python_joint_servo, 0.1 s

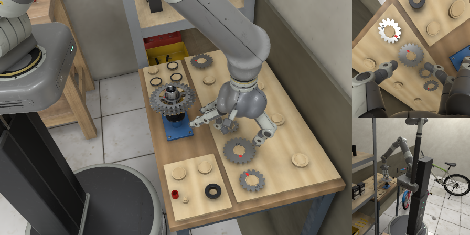R joints 29 46 23 101 -38 45 -152, 602 -105 886, -1 0 -100, -86 51 1, 67, tips 0 -47 172, 30 125 157, 0 44 174, -30 122 159. Torso joints 822. Base. Camera 507 -669 1567, -8 68 -73, 99 0 -11
arm.servo_j([0.499, 0.804, 0.397, 1.766, -0.663, 0.784, -2.658])
arm.gripper.move(0.067)
arm.move_thumb(0.000, -0.047, 0.172)
arm.move_index(0.030, 0.125, 0.157)
arm.move_middle(0.000, 0.044, 0.174)
arm.move_ring(-0.030, 0.122, 0.159)
torso.move(0.822)
base.move(0.000, 0.000, 0.000)

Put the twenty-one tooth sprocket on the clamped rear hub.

arm.servo_j([0.485, 0.835, 0.381, 1.777, -0.683, 0.729, -2.640])
arm.gripper.move(0.066)
arm.move_thumb(0.000, -0.046, 0.172)
arm.move_index(0.030, 0.124, 0.157)
arm.move_middle(0.000, 0.043, 0.174)
arm.move_ring(-0.030, 0.126, 0.155)
